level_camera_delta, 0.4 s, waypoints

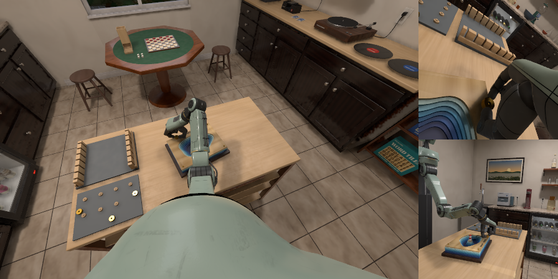R -190 732 554, -4 100 1, -100 -4 3, 9, tips 23 36 129, 24 74 130, 8 55 76, -13 52 68. Base. Camera 796, 0 81 59, 100 0 0

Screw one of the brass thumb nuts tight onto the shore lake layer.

R502500498502556500491t501506498i501493497m500499501r500500500 B500500500
